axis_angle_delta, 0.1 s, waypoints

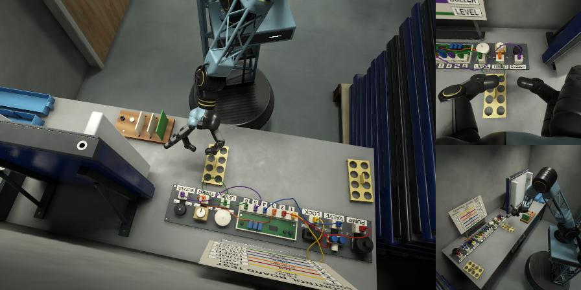R 644 -248 206, 67 -27 -69, -37 -93 0, 33, tips 0 -30 158, 30 123 158, 0 27 160, -30 125 157. Base. Camera 993 -209 1140, -36 3 -93, 15 99 -3

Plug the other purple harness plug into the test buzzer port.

position: -1.9 2.4 2.2; rotation: 0.25 0.97 0.06 1.6; gripper: 3.3; thumb: 0.0 0.0 0.0; index: 0.0 0.3 -0.2; middle: 0.0 0.0 0.0; ring: 0.0 0.0 0.0
base: 0.0 0.0 0.0
